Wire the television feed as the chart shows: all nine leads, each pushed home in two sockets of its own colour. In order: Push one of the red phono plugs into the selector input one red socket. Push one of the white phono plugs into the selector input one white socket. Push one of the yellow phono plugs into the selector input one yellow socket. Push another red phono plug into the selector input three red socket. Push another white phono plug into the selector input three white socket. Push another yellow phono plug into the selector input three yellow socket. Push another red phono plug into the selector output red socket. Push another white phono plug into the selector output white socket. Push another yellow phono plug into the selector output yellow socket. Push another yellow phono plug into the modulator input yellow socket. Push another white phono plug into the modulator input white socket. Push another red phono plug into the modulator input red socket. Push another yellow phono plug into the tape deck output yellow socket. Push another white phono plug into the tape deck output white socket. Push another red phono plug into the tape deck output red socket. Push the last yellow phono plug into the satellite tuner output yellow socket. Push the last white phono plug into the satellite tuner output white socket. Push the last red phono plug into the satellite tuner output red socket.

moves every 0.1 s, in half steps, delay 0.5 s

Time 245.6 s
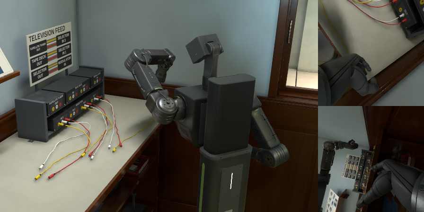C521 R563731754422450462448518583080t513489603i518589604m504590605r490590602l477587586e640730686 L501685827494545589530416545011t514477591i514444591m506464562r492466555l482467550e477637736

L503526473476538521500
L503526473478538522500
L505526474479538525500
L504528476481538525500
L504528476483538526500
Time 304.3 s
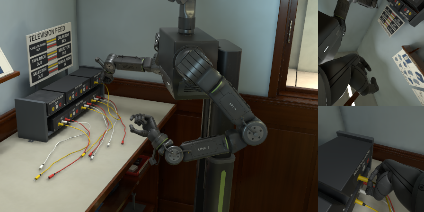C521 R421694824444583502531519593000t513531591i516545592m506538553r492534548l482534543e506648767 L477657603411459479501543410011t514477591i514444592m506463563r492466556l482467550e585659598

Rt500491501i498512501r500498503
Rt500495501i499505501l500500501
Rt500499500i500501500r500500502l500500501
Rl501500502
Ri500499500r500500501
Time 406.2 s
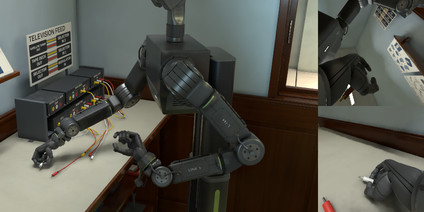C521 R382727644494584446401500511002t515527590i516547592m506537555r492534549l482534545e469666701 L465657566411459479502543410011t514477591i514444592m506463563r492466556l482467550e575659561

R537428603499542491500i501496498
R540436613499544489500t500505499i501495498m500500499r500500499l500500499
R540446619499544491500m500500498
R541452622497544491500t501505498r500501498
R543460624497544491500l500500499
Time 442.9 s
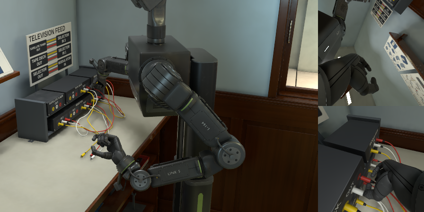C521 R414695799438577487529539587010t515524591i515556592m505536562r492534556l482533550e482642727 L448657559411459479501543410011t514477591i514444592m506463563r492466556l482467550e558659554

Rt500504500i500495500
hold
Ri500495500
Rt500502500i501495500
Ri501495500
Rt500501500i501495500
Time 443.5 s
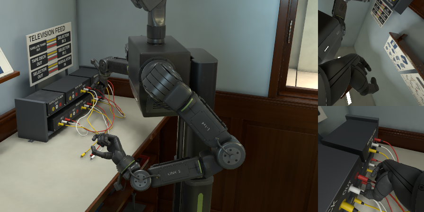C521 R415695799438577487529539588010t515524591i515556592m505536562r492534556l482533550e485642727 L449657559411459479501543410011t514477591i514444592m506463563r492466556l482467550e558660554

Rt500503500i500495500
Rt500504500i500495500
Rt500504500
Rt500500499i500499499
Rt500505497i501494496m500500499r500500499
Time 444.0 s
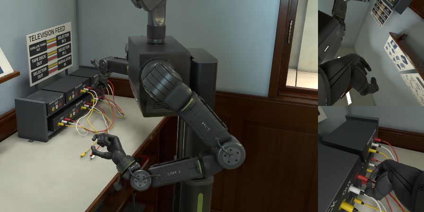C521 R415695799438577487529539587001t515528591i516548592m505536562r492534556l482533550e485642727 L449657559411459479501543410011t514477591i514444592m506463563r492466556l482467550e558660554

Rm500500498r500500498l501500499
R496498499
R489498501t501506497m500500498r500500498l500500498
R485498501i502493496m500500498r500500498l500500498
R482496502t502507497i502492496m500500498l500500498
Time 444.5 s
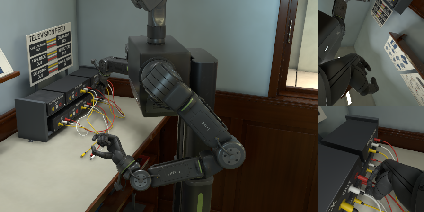C521 R415695799438577487529539587000t515530591i516545592m505536562r492534556l482533550e485642727 L449657559411459479501543410011t514477591i514444592m506463563r492466556l482467550e558660554

R482496504t502508496i502491495m500500498r500501498
R478494503t501509495m500500498
R480498502t501509495
R485500501t501505498i500497499
R487502502t501504499m500500501
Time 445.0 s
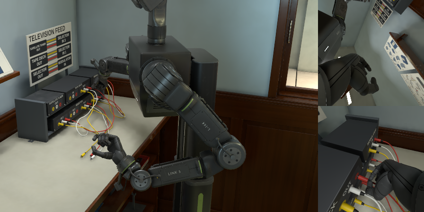C521 R415695799438577487530539587000t514530591i517545592m505537559r492534553l482533548e484642727 L449657559411459479501543410011t514477591i514444592m506463563r492466556l482467550e558660554

Rt501505499r500500501
R494504500
R506508494t501504499i500498499
R513508492t501503500i500499500m500500501l500500501
Rt500498500i499505501m500500502r499500501
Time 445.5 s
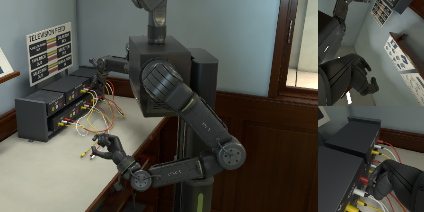C521 R413694800438577487529539587000t514532589i516541590m505537557r492535551l482533547e481641728 L449657559411459479501543410011t514477591i514444592m506463563r492466556l482467550e558660554

Rt500493501i498512502m500499503r500499502
Rt500492502i498514502r500499503l500500501
Rt500493501i498515503m500500502l500500501
Rl500500501
Ri500502500m500501501l500500501
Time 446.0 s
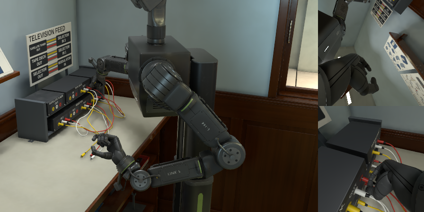C521 R412693800438577487529538588000t514532590i516541590m505536559r492535552l482533547e481641728 L449657559411459479501543410011t514477591i514444592m506463563r492466556l482467550e558660554

Rl500500501
hold
Ri500499500
Rl500500501
hold
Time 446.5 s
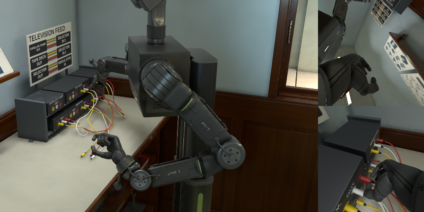C521 R413695800438577487529539587010t514523591i514557592m505536562r492534555l482533549e482642727 L448657560411459479501543410011t514477591i514444592m506463563r492466556l482467550e558660554

hold
R506498494
R511500491
hold
hold
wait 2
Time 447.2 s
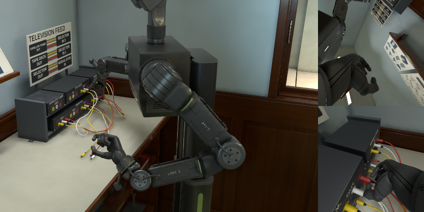C521 R413695800438577487529539587010t514523591i515556592m505536562r492534555l482533550e483642727 L449657559411459479501543410011t514477591i514444592m506463563r492466556l482467550e558660554

Rt500505500i500495500
hold
Ri500495500
Ri501495500
Ri500495500
Rt500501500i501495500
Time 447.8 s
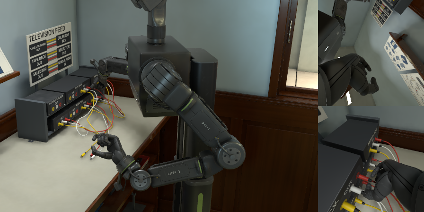C521 R414695799438577487529539587010t514523591i515556592m505536562r492534555l482533550e485642727 L449657559411459479501543410011t514477591i514444592m506463563r492466556l482467550e558660554

Rt500503500i500495500
Rt500504500i501495499
Rt500504500i500500499
Rt501504498i501495497
Rt502511493i503488492m500500498r500501498l501500498
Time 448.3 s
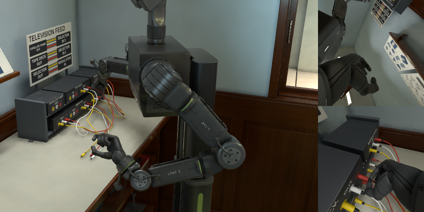C521 R414695799438577487529539587001t514528591i515548592m505536562r492534555l482533550e485642727 L449657559411459479501543410011t514477591i514444592m506463563r492466556l482467550e558660554

Rt503517488i504482487m500500497r500500497
R497498497t503518488i505481487
R494498500i505481486m500500497r500500498l500500498
R489496501t502517489i504483487m500500497r500500498
R485496501t502518488i504482486r500500498l500500498
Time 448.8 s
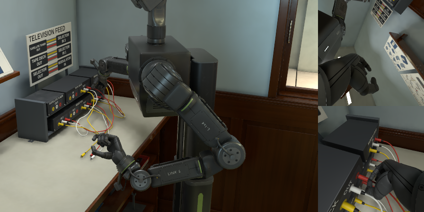C521 R415695799438577487529539587000t514531591i516546592m505536562r492534555l482533550e485642727 L449657559411459479501543410011t514477591i514444592m506463563r492466556l482467550e558660554

R482494502t503520486i505480484m500500497r500500498l501500498
R477494505t504521485i505479482r500500498
R475492504m500500497r500500498l500501498
R475494504r500501498l500500498
R480494502
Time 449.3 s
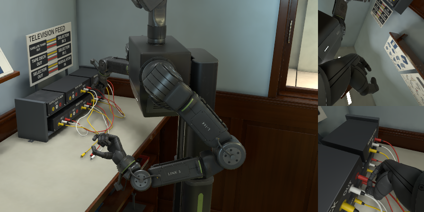C521 R415695799438577487530539587000t514531591i516545592m506537558r492534552l482533547e484642727 L449657559411459479501543410011t514477591i514444592m506463563r492466556l482467550e558660554

R480494502m500501499l500501499
R485496499
R493498496m500501499r499501499
R497500495t504519487i505481485m500501500r499501500
Rt502509494i502492493m500499504r500500502l500500501
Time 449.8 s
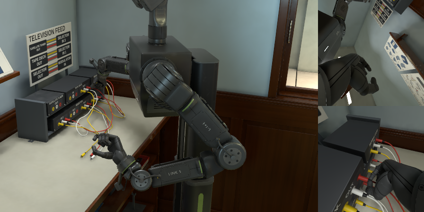C521 R413695800438578487530539587000t514531591i516545593m506537554r492534549l482534544e481642727 L449657559411459479501543410011t514477591i514444592m506463563r492466556l482467550e558660554

R497498495t501497500i500505498m500500505r500499503l501498505
Rt500492500i499510499m500500506r500499507l500499504
Rt500490501i499511500m500500505
Rm500500504l500500501
Rt500497500i499503500m500499503l500500501
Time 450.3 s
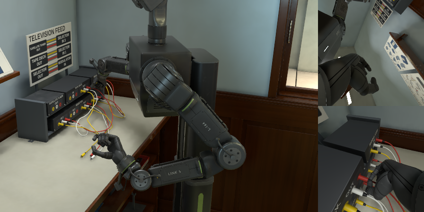C521 R413695800438577487530539587000t514531591i516545593m506538553r491535548l482535543e482642727 L449657560411459479501543410011t514477591i514444592m506463563r492466556l482467550e558660554

hold
Rt500501500i500499500l500500501
Rl500500501
hold
hold
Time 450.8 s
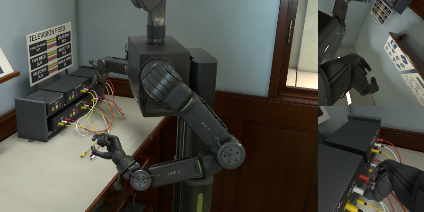C521 R413695799438577487529539588012t514522591i515557592m506537561r492534555l482534548e483642727 L448657559411459479502543410011t514477591i514444592m506463563r492466556l482467550e558660554

R508484501
R518466504500498500500
R533446503502496501500
R546432496503490499500
R556432472504478499500
R559440444507466498500
R549462411511456499500e605512470
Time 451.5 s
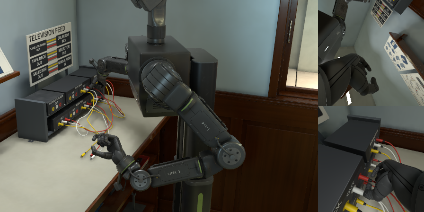C521 R413694799438577487529539587010t514523591i514556591m506536562r492534555l482534549e483642727 L449657559411459479501543410011t514477591i514444592m506463563r492466556l482467550e558660554

R534486387511452498500
R519506374513450500500
R509518368510450501500
R503524366510450501500
R501528365510450501500
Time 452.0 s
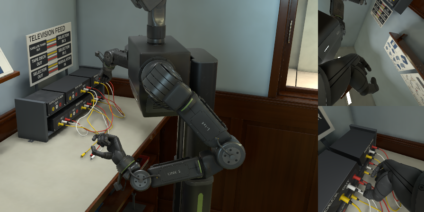C521 R422683796440578482521536591010t514523591i514556591m506536562r492534555l482534549e495641727 L449657559411459479501543410011t514477591i514444592m506463563r492466556l482467550e558660554

R499532365509450503500e546536444
R499534365509450505500e541536442
R495534365509450505500
R495534365509450505500
R495536365509450505500
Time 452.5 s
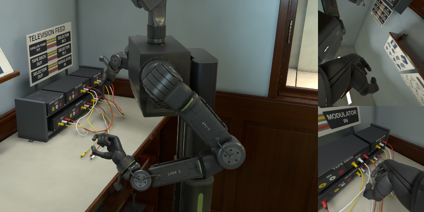C521 R427683772448581471489528596010t514523591i514556591m506536562r492534555l482534549e513646717 L449657559411459479501543410011t514477591i514444592m506463563r492466556l482467550e558660554

R494536367508450507500
R494538367508452509500
R494540367508452509500
R494542367508450509500
R494544369506450508500
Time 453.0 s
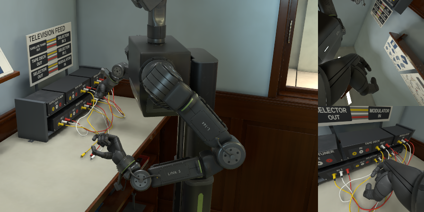C521 R427690745459582461457520588010t514523591i514556591m506536562r492534555l482534549e522651707 L449657559411459479501543410011t514477591i514444592m506463563r492466556l482467550e558659554

R494548369505450510500
R492552373505452510500
R494556380503454509500
R495558391503456509500
R495558408501462509500
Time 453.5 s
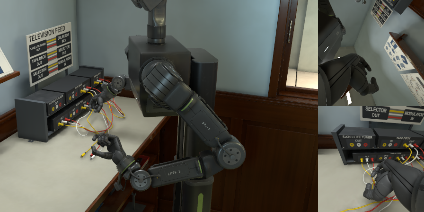C521 R426698718469584455429511570010t514523591i514556591m506536562r492534555l482534549e527653699 L449657559411459479501543410011t514477591i514444592m506463563r492466556l482467550e558659554

R496556425502468507500
R498552449501478504500
R498546468
R499530483
hold
